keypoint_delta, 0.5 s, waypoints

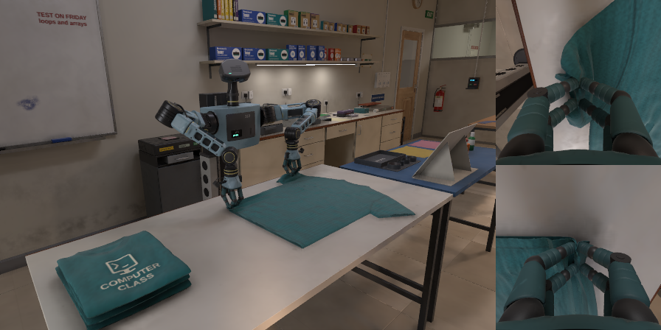R -83 544 1303, 0 100 0, -64 0 77, 0, tips 19 -10 128, 19 7 128, -19 9 129, -19 -7 128. L 228 527 1684, 0 100 0, 64 0 -77, 0, tips 18 8 128, 19 -5 128, -19 -8 128, -19 8 128. Base. Camera 1346, -1 27 96, 100 3 0

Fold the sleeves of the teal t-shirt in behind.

R507482492496499504502499497t500517491i500474483m500472483r500527483 L518453478501500501501499501t500484491i500524484m500528482r500472482 B500500500
